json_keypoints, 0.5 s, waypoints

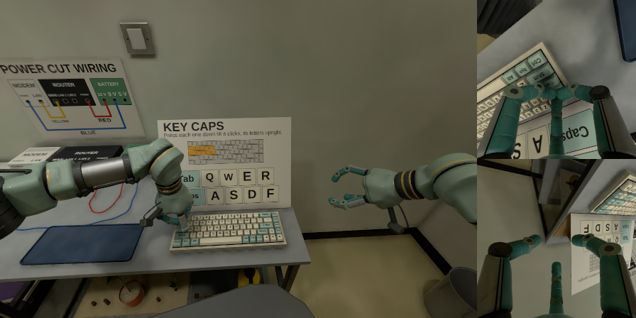R 395 -406 130, 65 27 -71, 26 80 54, 56, tips 0 -36 147, 31 18 147, -31 18 146. L 489 39 35, 0 0 -100, 23 97 0, 2, tips 0 9 133, 8 -5 133, -8 -4 133. Base. Camera 108 -27 534, 77 -22 -60, -28 -96 0
{"right": {"points": [316.3, -438.1, 214.8, 384.9, -436.2, 109.3, 404.4, -375.4, 150.4], "thumb": [0.0, -36.0, 146.6], "index": [31.2, 18.1, 146.5], "middle": [-31.0, 18.0, 146.3]}, "left": {"points": [488.5, 39.1, 155.3, 491.0, 49.8, 35.3, 486.0, 28.3, 35.3], "thumb": [0.0, 8.6, 132.8], "index": [7.9, -4.8, 132.9], "middle": [-8.3, -4.4, 132.8]}, "base": [0.0, 0.0, 0.000]}

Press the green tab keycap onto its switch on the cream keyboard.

{"right": {"points": [316.3, -438.2, 214.8, 385.0, -436.3, 109.4, 404.4, -375.6, 150.3], "index": [31.1, 18.0, 146.5], "middle": [-31.0, 18.1, 146.2]}, "left": {"points": [488.5, 39.6, 150.7, 490.8, 49.2, 30.7, 486.2, 29.8, 30.7], "thumb": [0.0, 4.1, 131.7], "index": [2.8, -1.4, 130.7], "middle": [-3.6, -2.1, 130.3]}, "base": [0.1, 0.1, 0.000]}
